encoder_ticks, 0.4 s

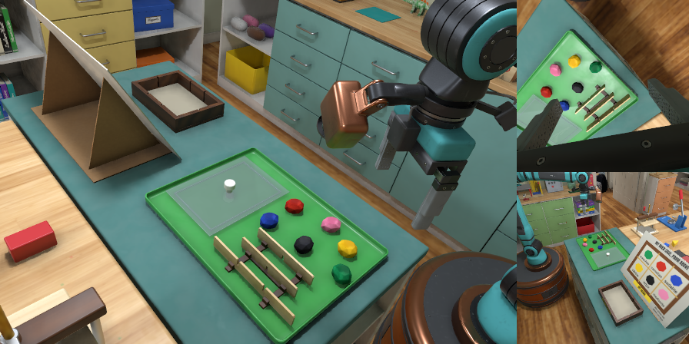R joints -4 -6 99 0 87 4, 592 35 245, 0 0 -100, 0 100 0, 110. Base. Camera 910 406 600, -22 -74 -63, -98 18 12
2005,1977,3180,2048,3035,2091,110,0,0,2048

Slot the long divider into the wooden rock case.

2007,1977,3186,2049,3013,2100,70,0,0,2048
